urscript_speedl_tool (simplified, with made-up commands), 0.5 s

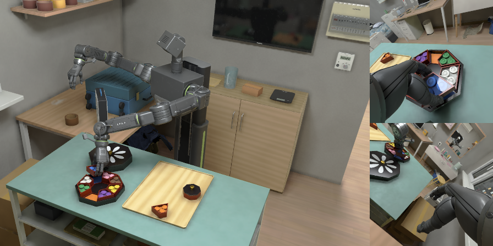R -568 841 1930, 0 100 0, -32 0 -95, 70, tips 13 -2 105, 20 80 105, 5 81 106, -8 34 55, -18 33 50. L -370 1067 1439, -31 95 4, -43 -17 89, 50, tips 13 -8 105, 20 -71 105, 5 -71 105, -9 -35 47, -18 -35 42. Base. Camera 1143, 3 48 88, 100 -6 0

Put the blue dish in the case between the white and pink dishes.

right: speedl(in_tool([0.000, 0.000, 0.000, 0.00, 0.00, 0.00]), a=5)
right: rq_move(34)
right: set_thumb([0.000, 0.000, 0.000])
right: set_index([0.000, 0.000, 0.000])
right: set_middle([0.000, 0.000, 0.000])
right: set_ring([0.000, 0.000, 0.000])
right: set_little([0.000, 0.000, 0.000])
left: speedl(in_tool([-0.013, -0.008, 0.045, -0.02, -0.06, 0.02]), a=5)
left: rq_move(143)
left: set_thumb([0.000, 0.000, 0.000])
left: set_index([0.000, 0.000, 0.000])
left: set_middle([0.000, 0.000, 0.000])
left: set_ring([0.000, 0.000, 0.000])
left: set_little([0.000, 0.000, 0.000])
set_base([0.000, 0.000, 0.000])
